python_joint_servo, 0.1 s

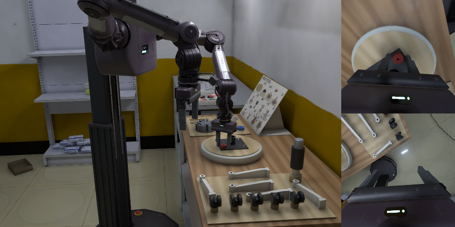R joints -43 126 31 112 -64 17 139, 443 -321 337, 0 0 -100, 0 -100 0, 110. L joints 78 22 -125 81 -50 -6 -133, 452 133 66, 0 0 -100, -98 22 0, 44. Torso joints 849. Base. Camera 798 -1302 693, -38 88 -30, 92 39 -3
right.servo_j([-0.755, 2.204, 0.548, 1.956, -1.114, 0.296, 2.420])
right.gripper.move(0.110)
left.servo_j([1.353, 0.391, -2.174, 1.409, -0.866, -0.101, -2.313])
left.gripper.move(0.044)
torso.move(0.849)
base.move(0.000, 0.000, 0.000)

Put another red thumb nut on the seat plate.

right.servo_j([-0.754, 2.203, 0.548, 1.958, -1.115, 0.296, 2.421])
left.servo_j([1.411, 0.460, -2.145, 1.510, -0.920, -0.110, -2.241])
left.gripper.move(0.047)
